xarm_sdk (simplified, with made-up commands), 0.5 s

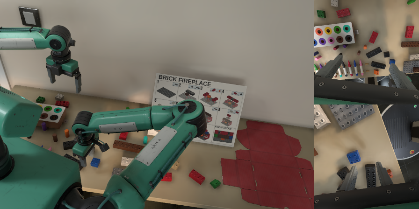R 376 -10 75, -1 1 -100, -100 -1 1, 44. L 522 169 284, 0 0 -100, 0 -100 0, 110. Base. Camera -157 -418 1012, 70 20 -68, 37 -92 11
right.set_servo_cartesian([376.4, -10.1, 75.3, 179.6, 0.4, -89.2])
right.set_gripper_position(344)
left.set_servo_cartesian([522.4, 168.8, 284.2, -179.9, 0.1, 0.0])
left.set_gripper_position(850)
base.move(0.0, 0.0, 0.0)

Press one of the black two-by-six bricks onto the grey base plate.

right.set_servo_cartesian([371.1, 63.7, 68.8, 179.8, 0.6, -94.9])
left.set_servo_cartesian([522.4, 169.3, 284.1, -180.0, 0.1, 0.0])
base.move(0.2, 0.1, 0.0)
